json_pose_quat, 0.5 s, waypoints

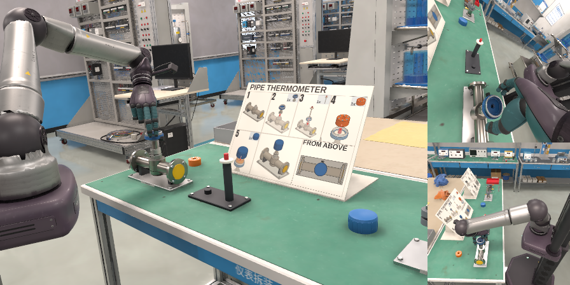R 391 299 965, 0 0 -100, -18 -98 0, 73, tips 16 3 125, 24 91 126, 6 91 126, -10 40 61, -22 40 55. Base. Camera 190 -858 1214, 31 92 -26, 94 -34 -8
{"arm": {"position": [0.391, 0.299, 0.965], "rotation": [0.000, -0.996, 0.092, -0.001], "gripper": 0.073, "thumb": [0.016, 0.003, 0.125], "index": [0.024, 0.091, 0.126], "middle": [0.006, 0.091, 0.126], "ring": [-0.010, 0.040, 0.061], "little": [-0.022, 0.040, 0.055]}, "base": [0.000, 0.000, 0.000]}

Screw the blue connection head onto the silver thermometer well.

{"arm": {"position": [0.392, 0.299, 0.966], "rotation": [-0.005, -0.861, -0.509, 0.001], "thumb": [0.015, 0.003, 0.125], "middle": [0.006, 0.090, 0.126], "ring": [-0.010, 0.040, 0.066], "little": [-0.021, 0.039, 0.059]}}
